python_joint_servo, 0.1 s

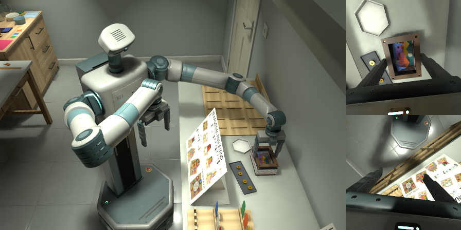R joints 113 22 -82 132 -64 88 -69, 359 -45 336, 0 0 -100, 0 100 0, 128. L joints 69 46 -67 75 74 -94 -18, 694 408 86, 0 0 -100, 70 72 0, 104. Torso joints 739. Base. Camera 1036 -586 1227, -54 52 -67, 71 71 -3
right.servo_j([1.966, 0.387, -1.438, 2.305, -1.113, 1.531, -1.209])
right.gripper.move(0.128)
left.servo_j([1.208, 0.800, -1.164, 1.315, 1.290, -1.639, -0.315])
left.gripper.move(0.104)
torso.move(0.739)
base.move(0.000, 0.000, 0.000)

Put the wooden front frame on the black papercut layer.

left.servo_j([1.199, 0.797, -1.165, 1.310, 1.285, -1.629, -0.317])
left.gripper.move(0.100)
